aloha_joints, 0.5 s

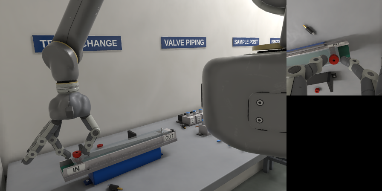R joints 21 46 24 109 -43 37 -32, 576 -11 117, 1 0 -100, 67 74 0, 30, tips 0 -28 176, 30 122 159, 0 25 178, -30 125 157. Torso joints 899. Base. Camera 111 346 361, 51 -84 -17, -86 -51 -7
[0.361, 0.801, 0.416, 1.894, -0.743, 0.651, -0.560, 0.20, 0.000, -0.028, 0.176, 0.030, 0.122, 0.159, 0.000, 0.025, 0.178, -0.030, 0.125, 0.157, 0.899, 0.000, 0.000, 0.000]

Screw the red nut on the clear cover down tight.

[0.486, 0.853, 0.578, 1.892, -0.966, 0.738, -1.406, 0.16, 0.000, -0.024, 0.175, 0.030, 0.125, 0.157, 0.000, 0.020, 0.178, -0.030, 0.125, 0.156, 0.899, 0.000, 0.000, 0.000]
